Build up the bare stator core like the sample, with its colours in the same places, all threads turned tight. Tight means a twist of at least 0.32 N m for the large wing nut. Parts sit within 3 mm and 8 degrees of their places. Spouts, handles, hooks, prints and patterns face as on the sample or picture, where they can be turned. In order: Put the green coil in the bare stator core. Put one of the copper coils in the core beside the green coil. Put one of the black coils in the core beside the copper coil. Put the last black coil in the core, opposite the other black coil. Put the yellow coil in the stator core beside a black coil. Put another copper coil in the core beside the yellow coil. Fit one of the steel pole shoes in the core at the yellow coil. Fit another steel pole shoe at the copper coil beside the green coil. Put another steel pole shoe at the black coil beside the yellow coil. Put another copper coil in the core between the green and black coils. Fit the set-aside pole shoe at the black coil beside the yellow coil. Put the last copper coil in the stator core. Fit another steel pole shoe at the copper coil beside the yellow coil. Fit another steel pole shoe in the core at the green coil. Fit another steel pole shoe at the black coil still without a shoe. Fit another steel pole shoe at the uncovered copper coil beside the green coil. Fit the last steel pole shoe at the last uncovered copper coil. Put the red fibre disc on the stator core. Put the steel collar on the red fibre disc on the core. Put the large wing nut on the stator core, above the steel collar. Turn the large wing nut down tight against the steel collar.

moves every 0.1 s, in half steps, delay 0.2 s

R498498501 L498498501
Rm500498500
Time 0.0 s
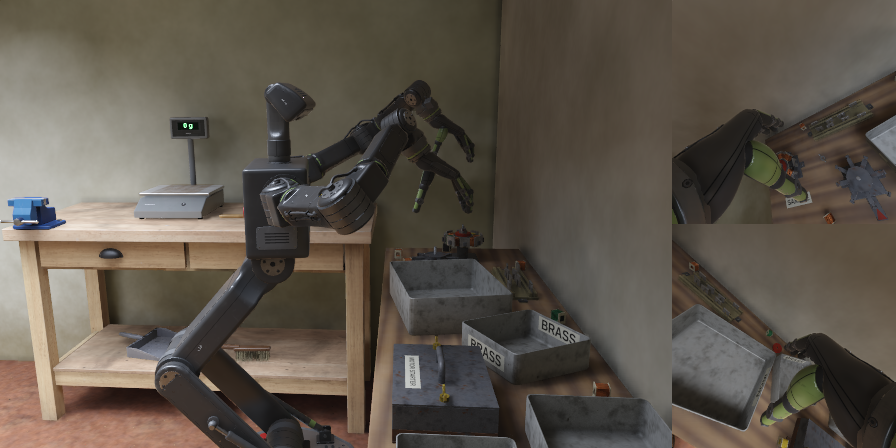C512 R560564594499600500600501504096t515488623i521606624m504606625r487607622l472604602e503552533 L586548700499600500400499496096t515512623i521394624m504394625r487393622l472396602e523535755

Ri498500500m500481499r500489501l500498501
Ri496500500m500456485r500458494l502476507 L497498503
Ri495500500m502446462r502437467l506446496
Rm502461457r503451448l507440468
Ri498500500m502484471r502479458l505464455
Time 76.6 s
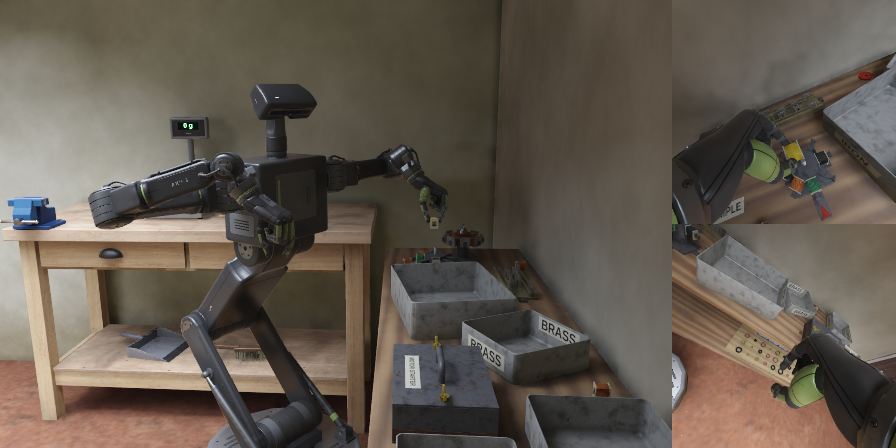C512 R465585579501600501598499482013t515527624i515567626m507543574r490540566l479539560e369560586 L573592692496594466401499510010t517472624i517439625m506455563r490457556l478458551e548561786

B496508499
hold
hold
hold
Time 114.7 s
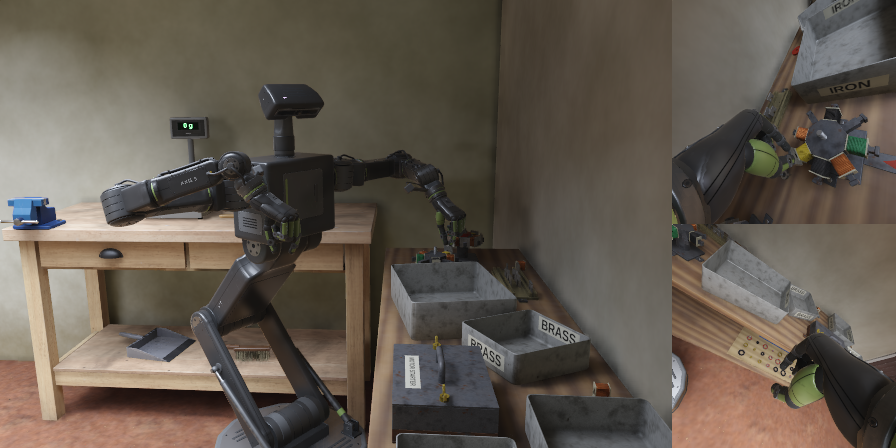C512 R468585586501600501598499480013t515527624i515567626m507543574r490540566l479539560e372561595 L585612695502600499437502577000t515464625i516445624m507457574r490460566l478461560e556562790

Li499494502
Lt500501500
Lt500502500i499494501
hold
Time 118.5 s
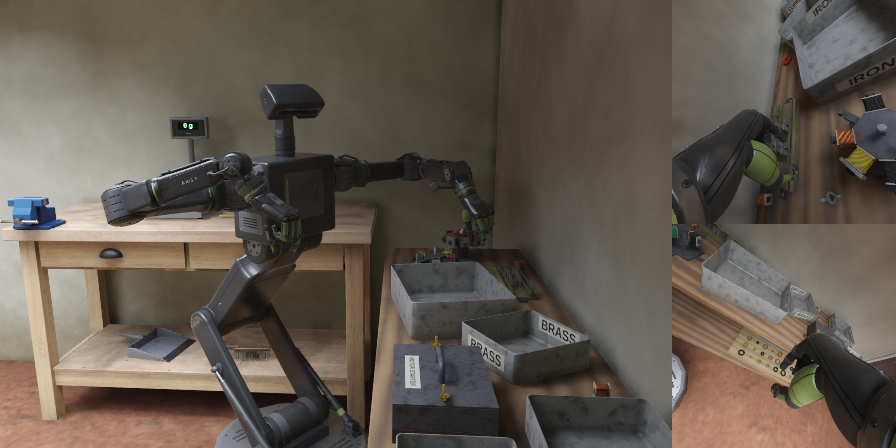C512 R469585585501600501598499480013t515527624i515567626m507543574r490540566l479539560e372561595 L607609688512599505465499594025t515481624i515425625m506456574r490460565l478461560e566564778

L565550479502528487500
L542544485501520489500
L519532494500510492500
L504516501499504496500
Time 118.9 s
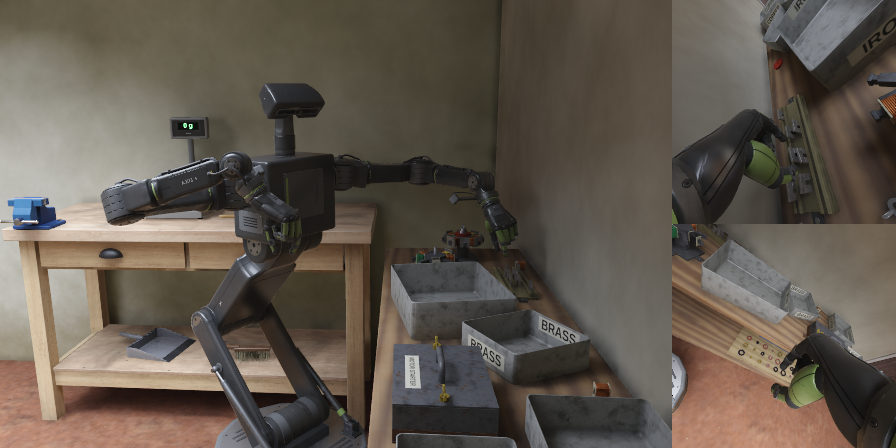C512 R469585585501600501598499480013t515527624i515567626m507543574r490540566l479539560e372560595 L623618682522598503488499599026t515481624i515425625m506457574r490460566l478461560e572566768

L499504502
hold
hold
L498508501
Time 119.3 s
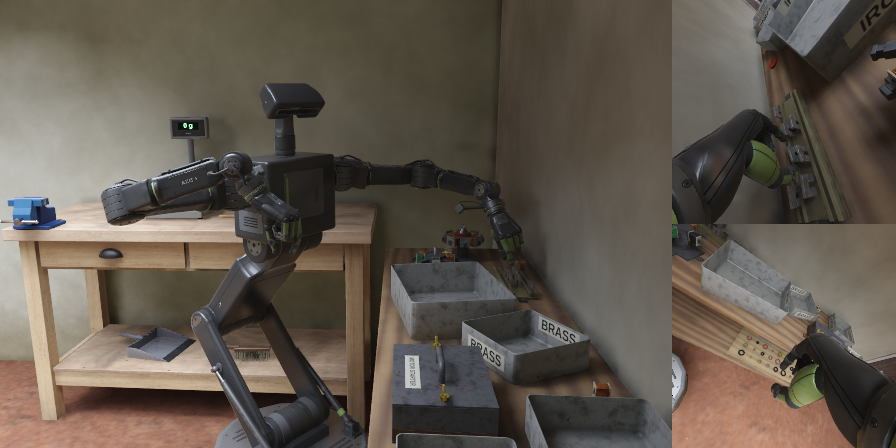C512 R469585585501600501598499480013t515527624i515567626m507543574r490540566l479539560e372560595 L626622681525597502493500600026t515481624i515425625m506457574r490460566l478461560e572568766

L498518501501502498500
L498526501
L498528501
L498524501
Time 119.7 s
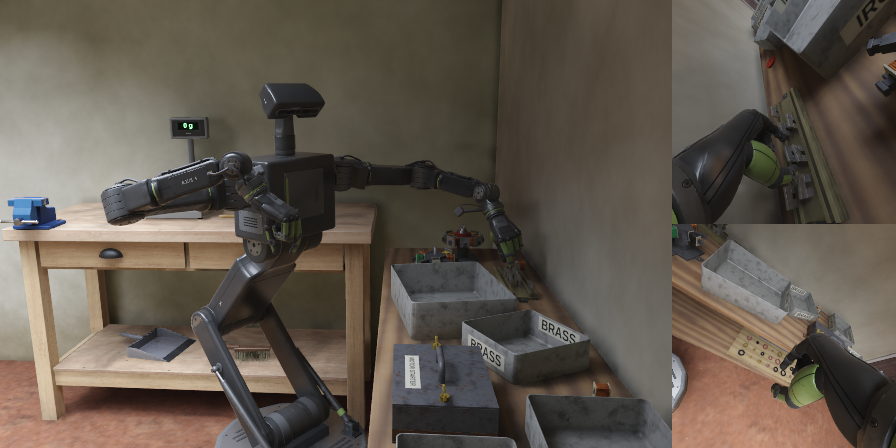C512 R469585585501600501598499480013t515527624i515567626m507543574r490540566l479539560e372560595 L626625681526597502494499600026t515481624i515425625m506457574r490460566l478461560e572569766

L498516501
L499508502
hold
hold
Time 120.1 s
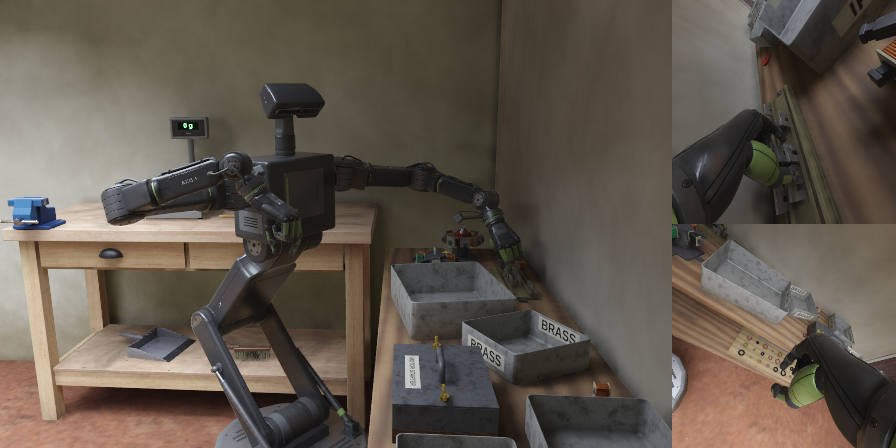C512 R469585585501600501598499480013t515527624i515567626m507543574r490540566l479539560e372560595 L626630681526597502494499600026t515481624i515425625m506457574r490460566l478461560e572571765

Lt500494500i500505500
hold
Lt500495500i500505500
Lt500496500i500505500
Lt500496500i500505500
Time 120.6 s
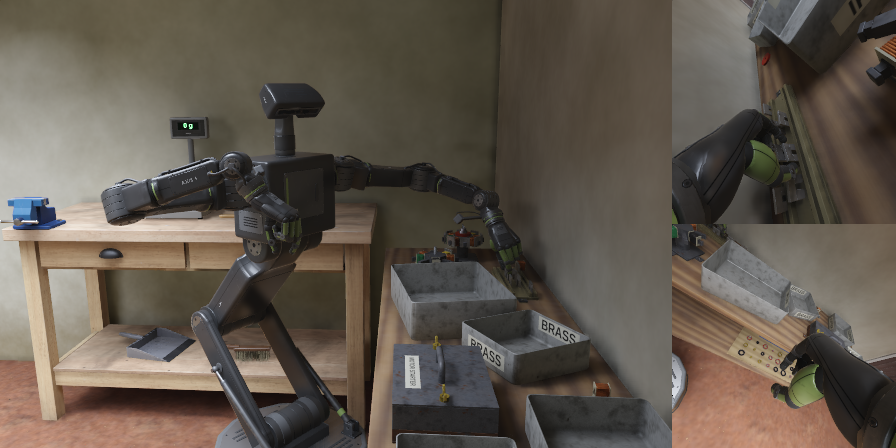C512 R469585585501600501598499480013t515527624i515567626m507543574r490540566l479539560e372560595 L626630681526597502494499600020t515477624i515428625m506457574r490460566l478461560e572571765

Lt500499500i500502500
Lt501494498i501507498m500500499r500500499l501500499
Lt501488497i502513497m500500497r500500497l501500497
Lt501484496i502516496
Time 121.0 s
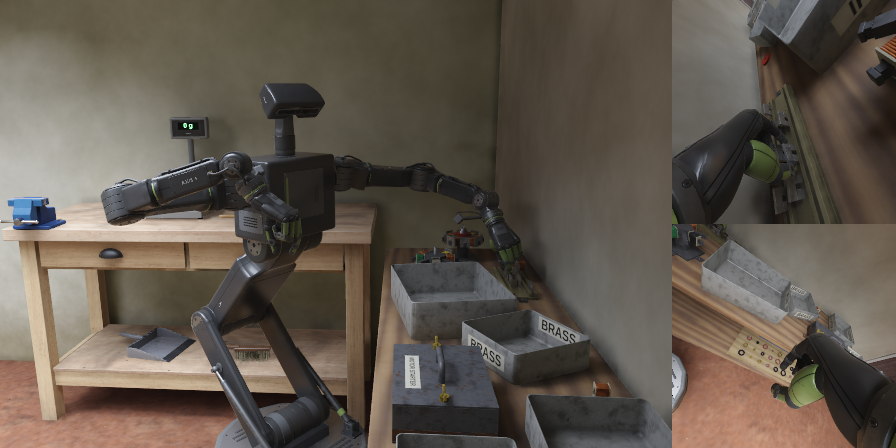C512 R469585585501600501598499480013t515527624i515567626m507543574r490540566l479539560e372560595 L626630681526597502494499600016t515475625i515431626m506457574r490460566l478461560e572571765

Li502515496m500500497r500500497l501500497
Lt502483496i502515496m500500497r500500497l501499497
Lm500500497
Lm500500497r500500497l500500498
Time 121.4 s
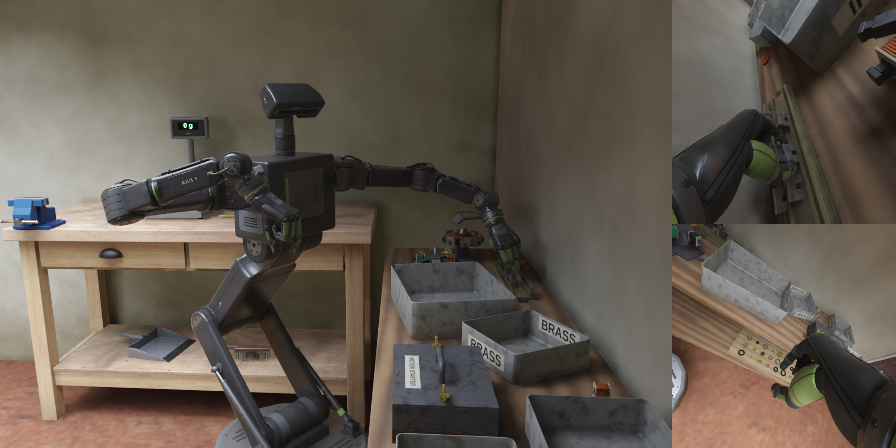C512 R469585585501600501598499480013t515527624i515567626m507543574r490540566l479539560e372560595 L626630681526597502494499600015t515474624i515433625m506457571r490460563l479461557e572571765

L498496501t501484496m500500497l500500498
L498486501m500500497r500499497l500500498
L498472501
L494454502499504498500m500499497r500499498l500499499
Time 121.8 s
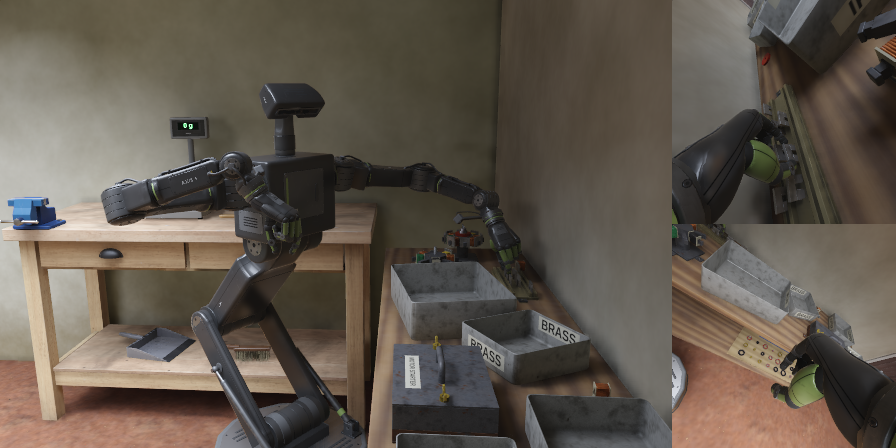C512 R469585585501600501598499480013t515527624i515567626m507543574r490540566l479539560e372560595 L625630681526597502494499600014t515474624i516432625m506456567r490460559l479461554e572571765

L483440505501508496500
L458434513500518494500
L433436520499528490500m500499499r500499499l500499499
L420448526498532488500
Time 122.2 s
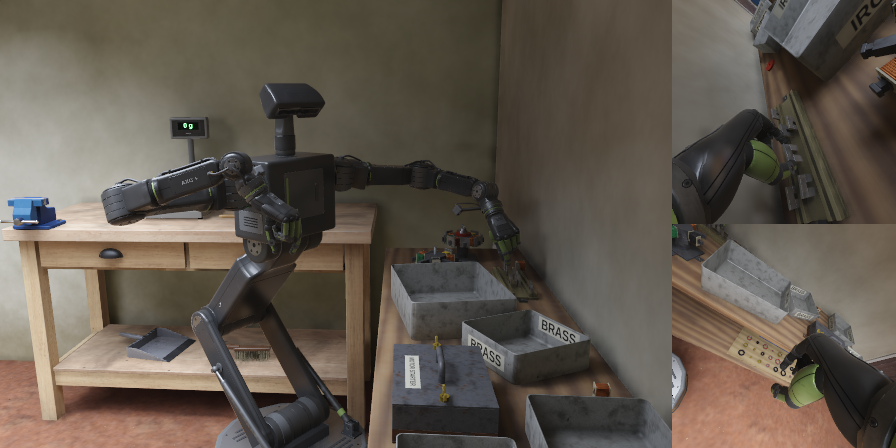C512 R469585585501600501598499480013t515527624i515567626m507543574r490540566l479539560e372560595 L624621681528596502497499600015t515474624i516432625m506456563r490459557l478460552e572568767

L416462527498534488500
L414472528497534489500
L412478526497534490500
L412482528497534490500
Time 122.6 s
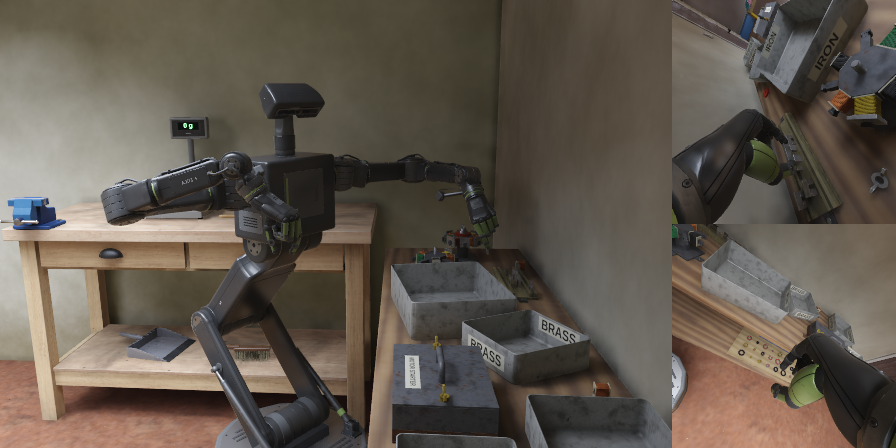C512 R469585585501600501598499480013t515527624i515567626m507543574r490540566l479539560e372560595 L609610686535593493520500598015t515474624i516432625m506455563r490458556l478459551e565565779

L414486528495534489500
L414492528495534489500e453492545
Re501506498 L414496526495534491500e451498544
L414502526493532492500e449496540
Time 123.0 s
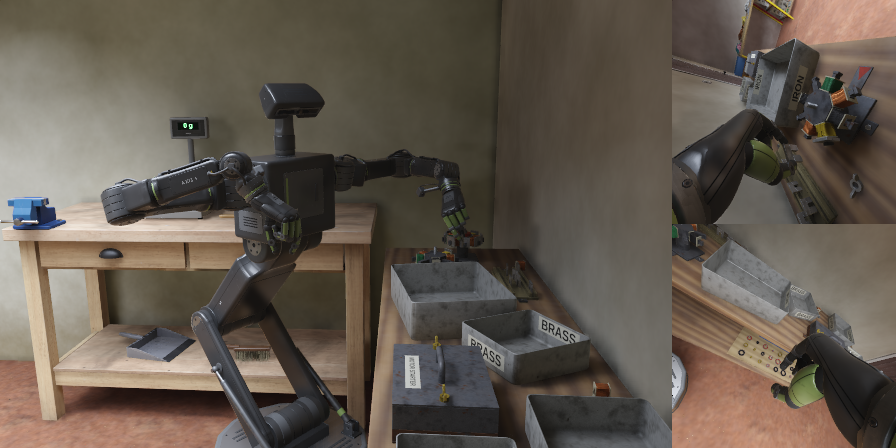C512 R469585586501600501598499480013t515527624i515567626m507543574r490540566l479539560e372560595 L590606692540589481544500590015t515474624i516432625m506455563r490458556l478459551e555561791

L416504527491532492500e445494539
L422512525491532492500
L432520523491532492500
L454524514494524495500
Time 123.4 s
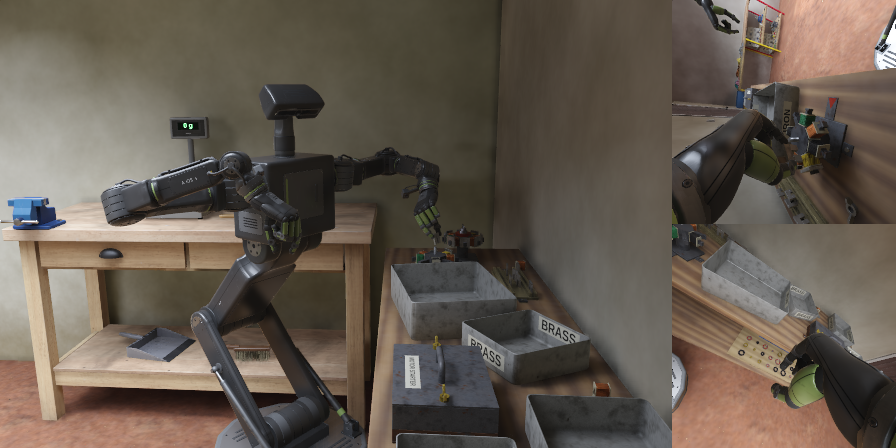C512 R468585586501600501598499480013t515527624i515567626m507543574r490540566l479539560e372560595 L571605697540585466564500576015t515474624i516432625m506455563r490458556l478459551e544560800

L477522507498514499500
L490514503
hold
L502500499t503484496r499499499
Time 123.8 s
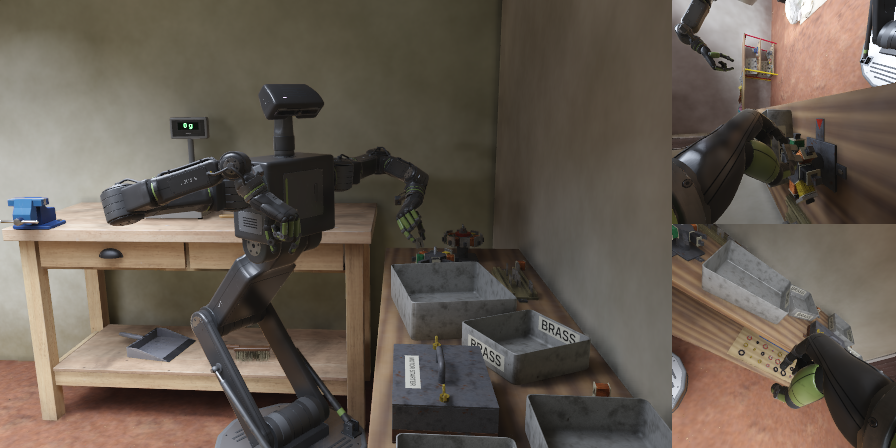C512 R468585586501600501598499480013t515527624i515567626m507543574r490540566l479539560e372560595 L561609700537581456576500564015t515474624i516432625m506455563r490458556l478459551e537560804

hold
hold
hold
L501500498
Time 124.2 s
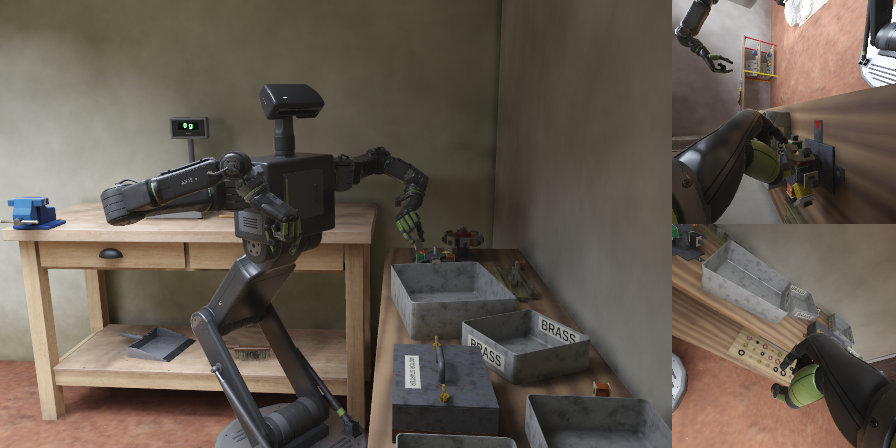C512 R468585586501600501598499480013t515527624i515567626m507543574r490540566l479539560e372560595 L560611701537581455577500563015t516474624i516433625m506455563r490457556l478459551e537560804

L503500497
Lt500484496
hold
L500500500
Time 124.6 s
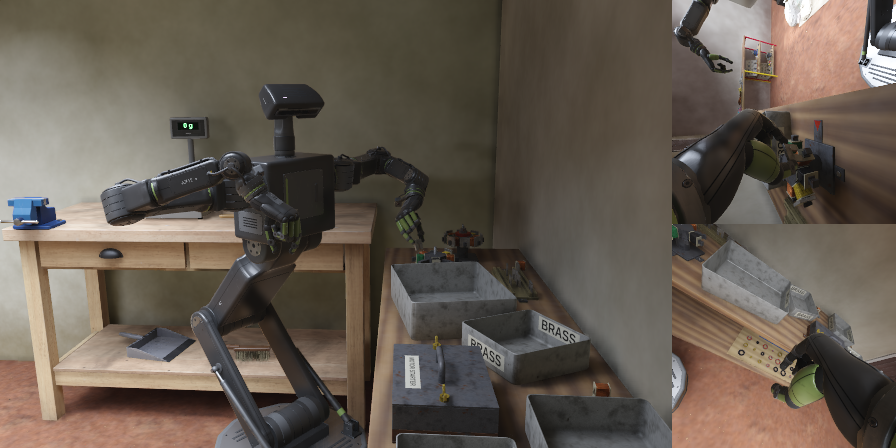C512 R468585586501600501598499480013t515527624i515567626m507543574r490540566l479539560e372560595 L560611701537582455577500563015t517474624i516433625m506455563r490457556l478459551e537560804

hold
L500502500499502498500
L499504498497502497500
L501506498497502497500
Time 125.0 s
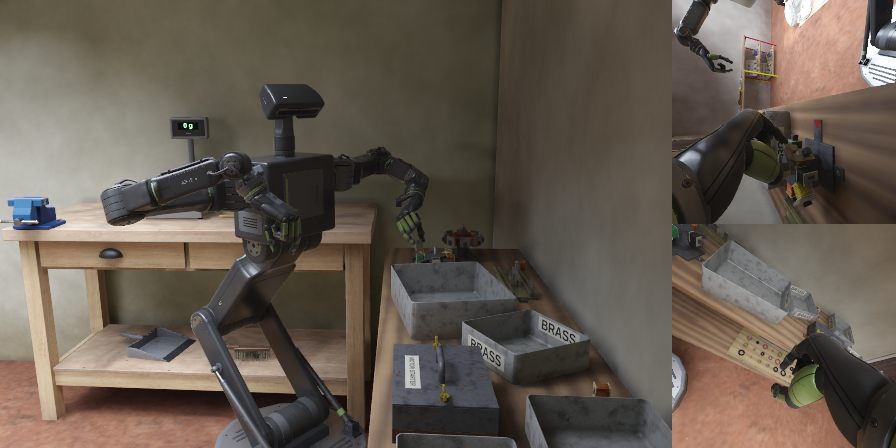C512 R468585586501600501598499480013t515527624i515567626m507543574r490540566l479539560e372560595 L560611701537582455577500563015t516474624i516432625m506455563r490457556l478459551e537560804

L502510499497502497500
L502510499
L500506500499500498500
L500504500
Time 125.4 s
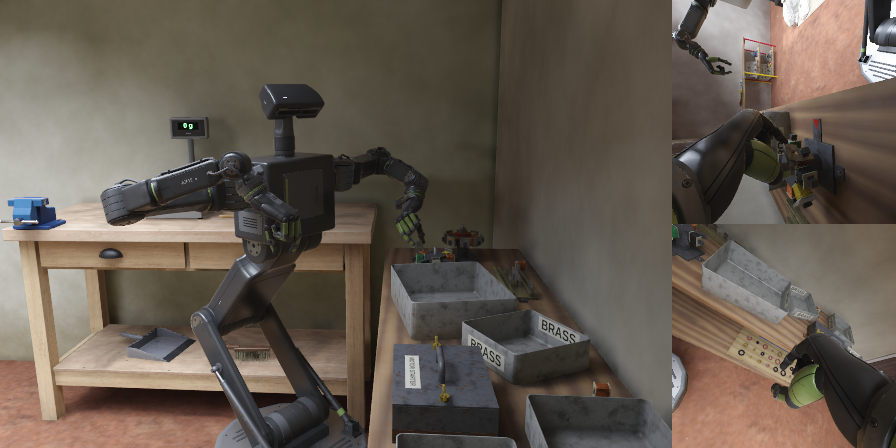C512 R468585586501600501598499480013t515527624i515567626m507543574r490540566l479539560e372560595 L560612700538580453578500562015t516474624i516432625m506455563r490457556l478459551e537560804

L498504501
L501502498506500505500
L505500494514500511500
L508500491520500517500
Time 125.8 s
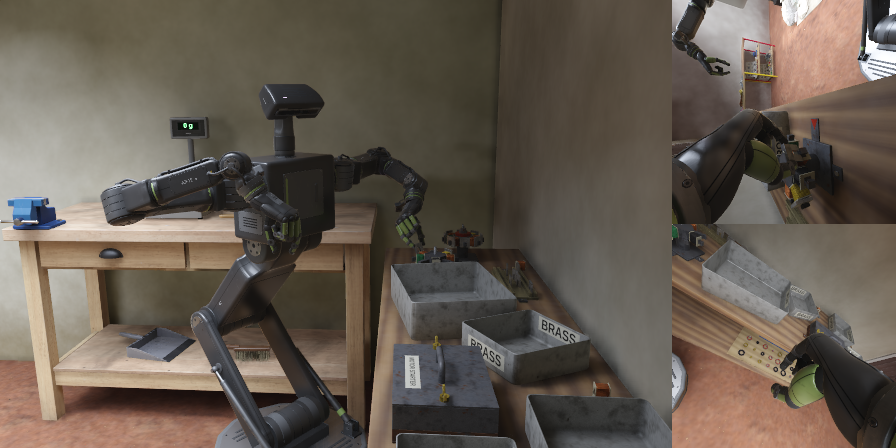C512 R468585586501600501598499480013t515527624i515567626m507543574r490540566l479539560e372560595 L560614700538579452578499562015t516474624i516432625m506455563r490457556l478459551e537560804

L511500488525500522500
L511500486528500523500
L511504486527500521500
L510506491522500516500
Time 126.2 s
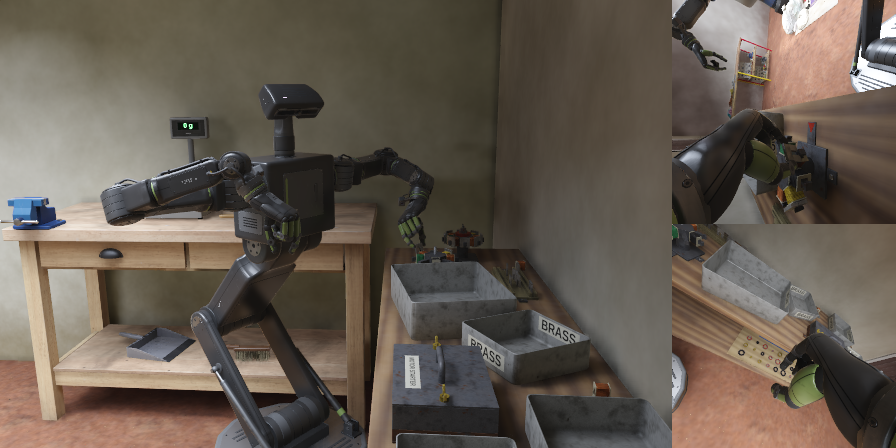C512 R468585586501600501598499480013t515527624i515567626m507543574r490540566l479539560e372560595 L561614699529589464579500562015t515474624i515433625m506455563r490457556l478459551e545560799

L505508496511500509500
hold
hold
L499516504t505473491i504525491m500501501r500500501
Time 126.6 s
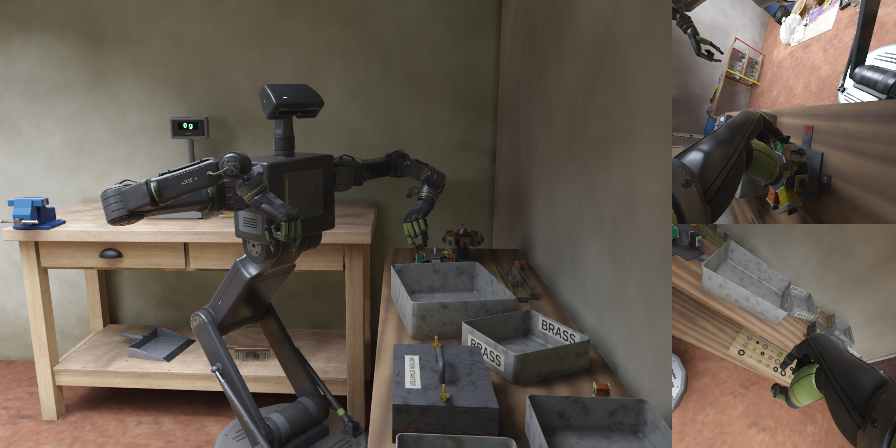C512 R468585585501600501598499480013t515527624i515567626m507543574r490540566l479539560e372560595 L562614698518596478579500562015t514474624i515433625m506455563r490457556l478459551e554562792

L499524504t507461482i507537482l500500501
L501528504t507459480i507539480
L503530503t507459480i507539480
L502526501t506459481i508540480r500499499l501500499
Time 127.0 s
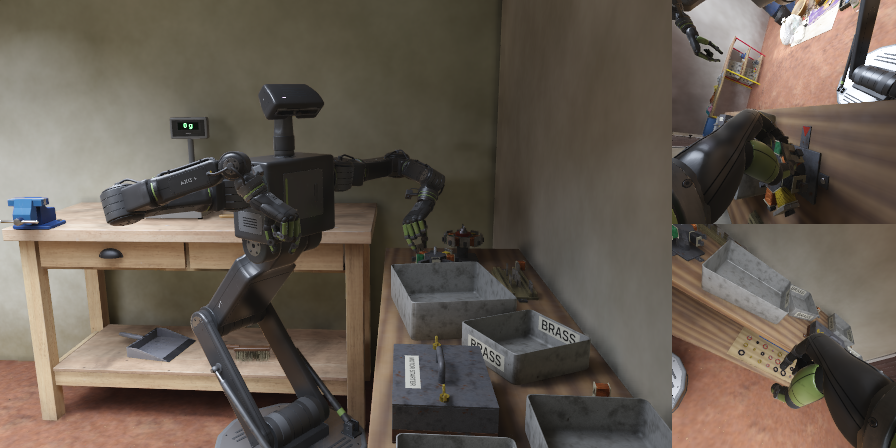C512 R468585586501600501598499480013t515527624i515567626m507543574r490540566l479539560e372560595 L562615698518596478579500562014t514473624i516433625m506455563r490457556l478459551e554562793

Lm500499499
hold
hold
L506526498
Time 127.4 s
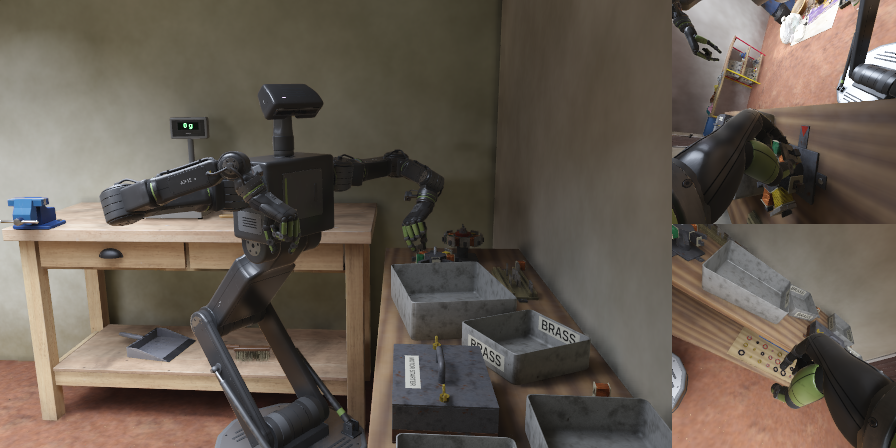C512 R468585586502600501598499480013t515527624i515567626m507543574r490540566l479539560e372560595 L561616699519596477578499562013t514472623i515432625m506455563r490457556l478459551e553562793

L507530496
L508532498
L506534498
L504534499
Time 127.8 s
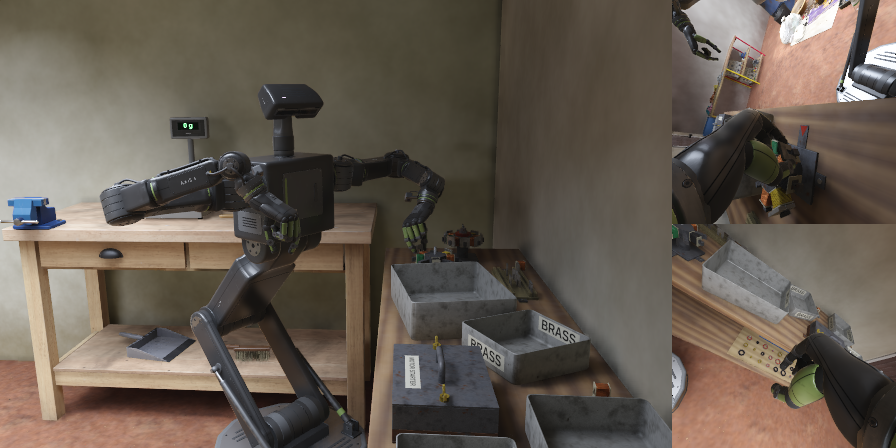C512 R468585586502600501598499480013t515527624i515567626m507543574r490540566l479539560e372560595 L562617699518596477578500562014t514472624i515432625m506455562r490457556l478459551e554562792

L502532501
hold
hold
hold
